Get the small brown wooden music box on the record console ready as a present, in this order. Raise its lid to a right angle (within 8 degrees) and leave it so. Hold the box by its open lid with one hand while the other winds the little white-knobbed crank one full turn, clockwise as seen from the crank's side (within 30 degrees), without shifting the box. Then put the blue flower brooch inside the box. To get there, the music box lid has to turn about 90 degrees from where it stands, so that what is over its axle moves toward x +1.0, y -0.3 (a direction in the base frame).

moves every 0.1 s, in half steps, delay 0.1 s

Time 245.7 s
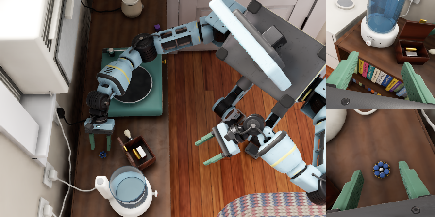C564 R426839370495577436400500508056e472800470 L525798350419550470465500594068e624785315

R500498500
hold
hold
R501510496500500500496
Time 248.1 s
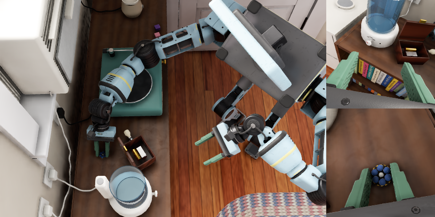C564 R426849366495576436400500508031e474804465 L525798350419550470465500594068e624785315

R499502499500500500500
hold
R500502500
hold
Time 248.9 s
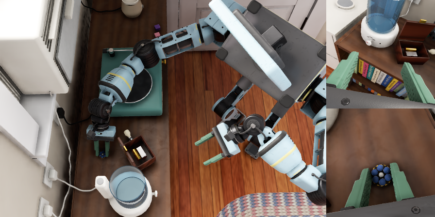C564 R426847367495577436400500508031e474804465 L525798349419550470465500594068e624785315

R516446526500514500500
R525452537500524500500
R533462544500534500500
R538470547500538500500
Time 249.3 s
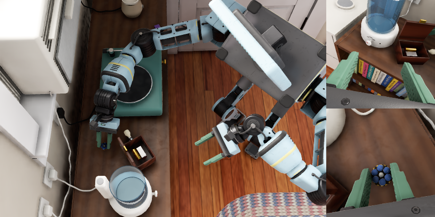C564 R431837373486577438402499521031e471799475 L525798349419550470465500594068e624785315

R541472544499538499500
R545478534500538497500
R549482521501538499500
R558488502501538499500e498488490
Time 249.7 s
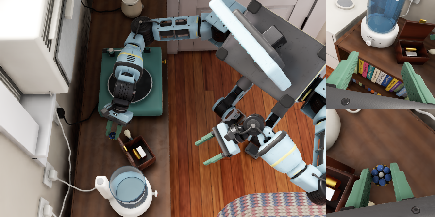C564 R440831382469577444412500548031e471796488 L525798350419550470465500594068e624785314

R567490486500538500500
R573494469500538500500
R576498456500538500500
R575502452500536500500
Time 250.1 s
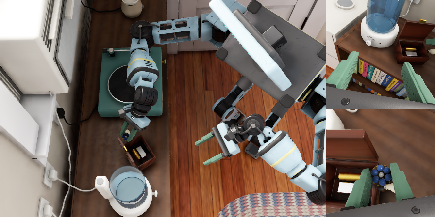C564 R454829378455577454429500571031e470795482 L525798350419550470465500594068e624785315

R569502455500532500500e514500406
R553500467500526500500
R535500478500518500500
R517500488
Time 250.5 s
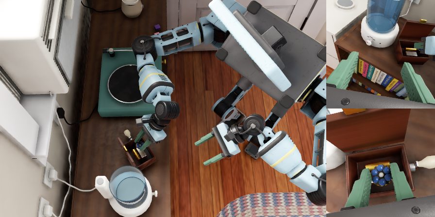C564 R468829370446577465446500584031e473795463 L525798349419550470465500594068e624786314

hold
R500502500500500500500
hold
R500502500
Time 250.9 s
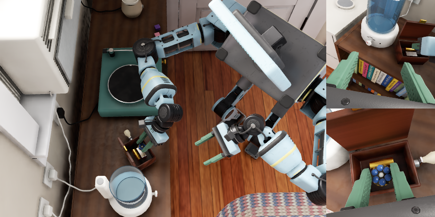C564 R469830369445577467448500585031e474795460 L525798349419550470465500594068e624786314

R499512499
R494524497
R493532496
R494534497
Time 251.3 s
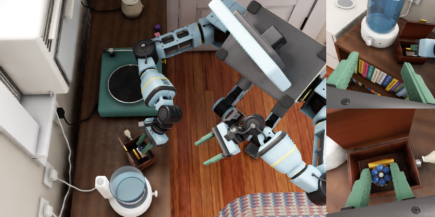C564 R468833368445577467448500585031e474797460 L525798349419550470465500594068e624786314

R497530497
R497522497
R499518499
R500516500
